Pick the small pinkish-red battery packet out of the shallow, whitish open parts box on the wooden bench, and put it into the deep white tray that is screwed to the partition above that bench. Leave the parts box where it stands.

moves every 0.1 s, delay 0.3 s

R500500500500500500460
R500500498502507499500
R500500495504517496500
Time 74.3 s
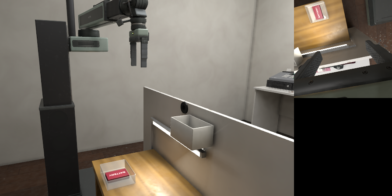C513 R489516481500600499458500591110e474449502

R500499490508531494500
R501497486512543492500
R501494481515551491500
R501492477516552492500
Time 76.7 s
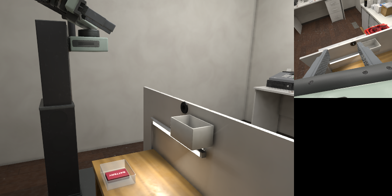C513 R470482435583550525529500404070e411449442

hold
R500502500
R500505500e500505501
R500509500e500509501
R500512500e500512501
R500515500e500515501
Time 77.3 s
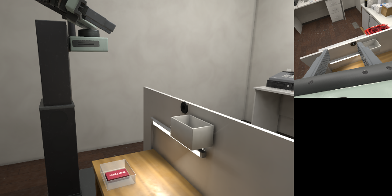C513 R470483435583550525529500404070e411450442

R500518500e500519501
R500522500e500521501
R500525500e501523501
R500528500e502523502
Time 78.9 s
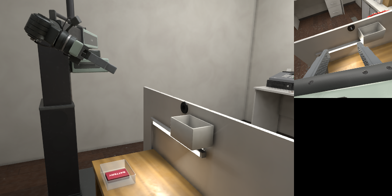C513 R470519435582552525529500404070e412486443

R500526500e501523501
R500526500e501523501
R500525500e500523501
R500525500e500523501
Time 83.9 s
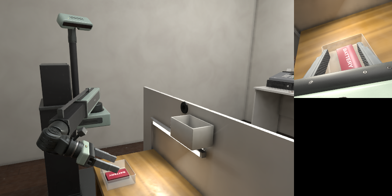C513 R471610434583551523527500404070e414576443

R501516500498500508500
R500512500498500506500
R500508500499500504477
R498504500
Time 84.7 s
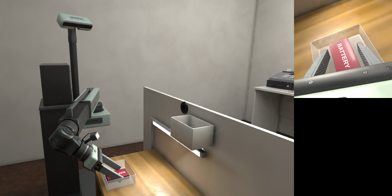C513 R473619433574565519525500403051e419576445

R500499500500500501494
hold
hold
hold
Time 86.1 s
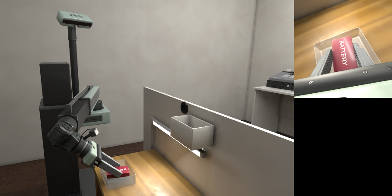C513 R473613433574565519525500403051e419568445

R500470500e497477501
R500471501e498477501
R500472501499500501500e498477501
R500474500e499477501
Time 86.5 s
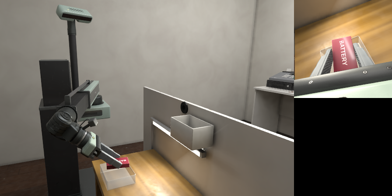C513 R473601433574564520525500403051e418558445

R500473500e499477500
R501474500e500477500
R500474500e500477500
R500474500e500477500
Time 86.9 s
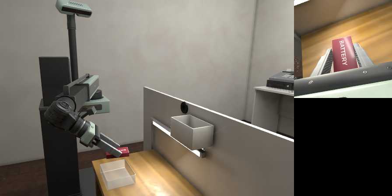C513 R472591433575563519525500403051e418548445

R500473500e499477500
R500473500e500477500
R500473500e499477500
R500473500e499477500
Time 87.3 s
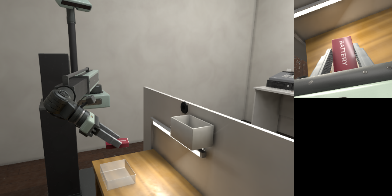C513 R472582433575563519525500403051e418538445

R500475500e500477500
R500475500e500477500
R501474500e500477500
R501473500e500477500
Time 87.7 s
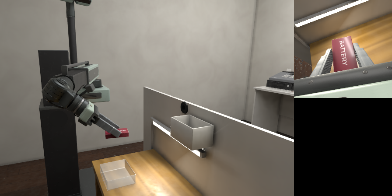C513 R472572433575563519525500403051e418528445

R500473500e499477500
R500474500e499477500
R500474500e500477500
R500474500e500477500
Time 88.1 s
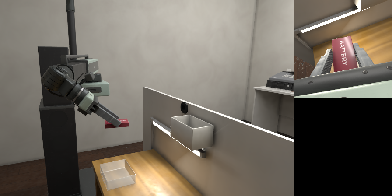C513 R473561433575563519525500403051e418518445

R500473500e499477500
R500474500e500477500
R500474501e500477500
R500473501e499477500
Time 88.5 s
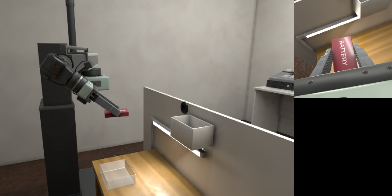C513 R472551433575563519525500403051e418508445

R500474500e500477500
R500475500e500477499
R501474500e500477500
R501473500e500477500
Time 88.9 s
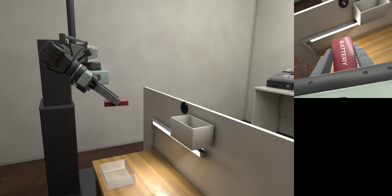C513 R472542433575563519525500403051e418498445

R500475500e500477500
R500478500e501477500
R500481500e502478501
R500485500e501483500
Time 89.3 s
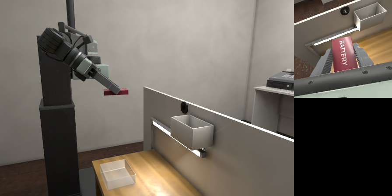C513 R473532433575563519525500403051e418488445

R500490500e500489500
R500494500e500494500
hold
hold
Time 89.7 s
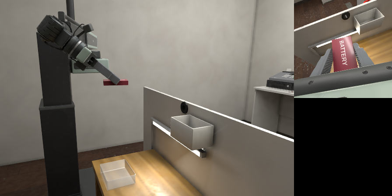C513 R473525433574565519525500403051e419481445

hold
R507505497499501503500
R514512493497503507500
R524519489494504511500
R529523486491505513500
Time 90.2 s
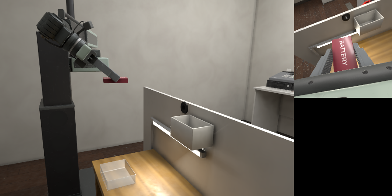C513 R473524433574565519525500403051e420481445

R531523485490505514500
R530521484490504514500
R531518484489503514500
R531515485489502513500
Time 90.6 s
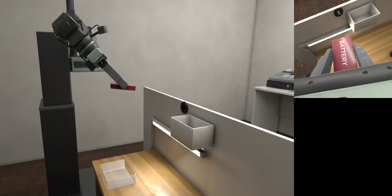C513 R484533428562578506519493402051e436481447

R532512486489501512500
R533510486490500512500
R535508486490500512500
R536506486490499512500
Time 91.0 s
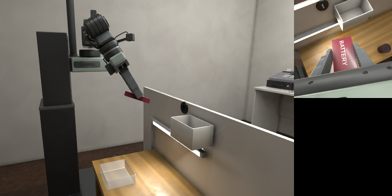C513 R498540421546588492519481404051e457481450

R538505488490498512500
R539504489491498511500
R541502490491497511500
R541501491492497511500
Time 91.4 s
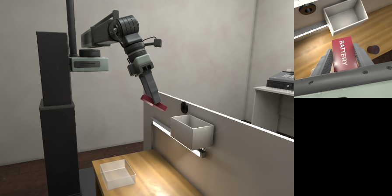C513 R512543416531593480525472407051e480480451

R540500492492497510500
R537498494493497509500
R529497496494498507500
R521497498496499505500
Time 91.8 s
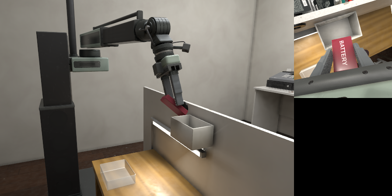C513 R527543412518594471533466412051e503481452

R511499499
R503500500499500501500
R500500500
hold
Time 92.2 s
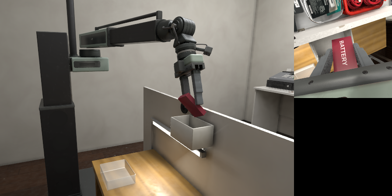C513 R539543411511593464538463415051e516480454

R500500500
R500504500e499505500
R500512500e499513500
R500521500e500520499
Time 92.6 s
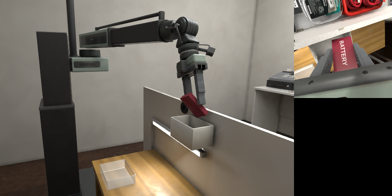C513 R539543411510593464538463415051e516481454

R500528500e499523498
R500530500e499524498
R500529500e499523499
R500527500e500523500
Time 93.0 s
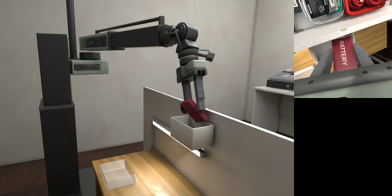C513 R539551411510593465538463415051e516488454

R501523500e500523501
R501515500e500516502
R500505500
hold
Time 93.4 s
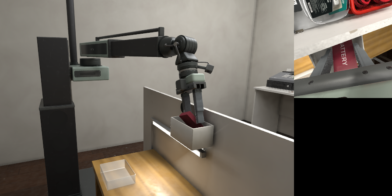C513 R539561411510593464538463415051e516498454

hold
hold
R500499500500500500515
R500500500
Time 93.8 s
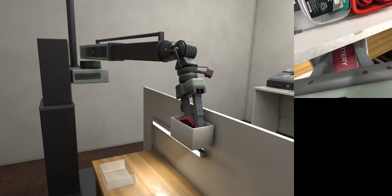C513 R539561411510593464538463415051e516499454

hold
hold
hold
R500500500502498496500
R500500500504496490500
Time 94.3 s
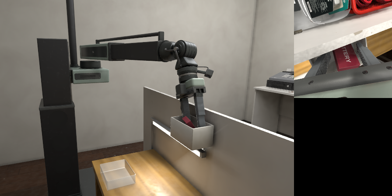C513 R539561411510593464538463415066e516499454

R499498501507493484500
R499493502509491480500
R498487504509490477500
R498482506510490476500
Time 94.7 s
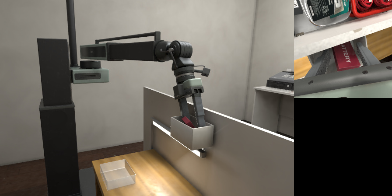C513 R539561411527592472538463415066e508499451

R496476508510489476500
R495471510511489476500
R487466508511490476500
R474461504510490476500
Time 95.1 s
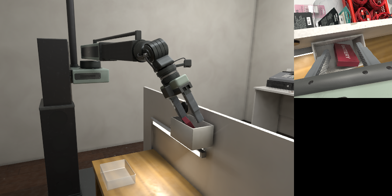C513 R538555413555583488538463416066e488499443

R468462502509491479500
R471466502508492483500
R482477502505494489500
R492489501502497495500
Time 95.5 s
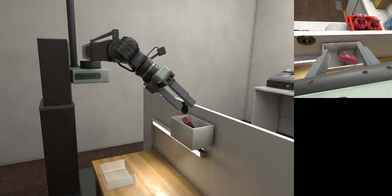C513 R529541416578562508538462415066e466499433

hold
R501499500
hold
hold
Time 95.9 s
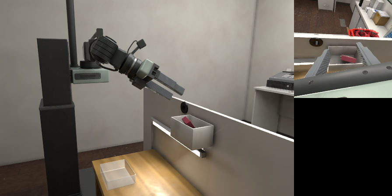C513 R524535416584553514538462416066e459499430

hold
hold
hold
hold
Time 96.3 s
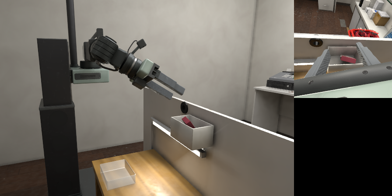C513 R524535416584553514538462416066e459499429

hold
hold
hold
hold
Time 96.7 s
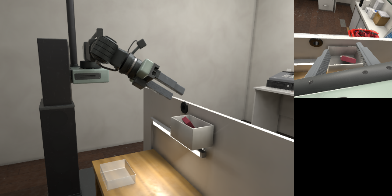C513 R524535416584553514538462416066e459499429

hold
hold
hold
hold
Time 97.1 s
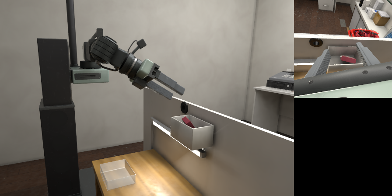C513 R524535416584553514538462416066e459499429

done
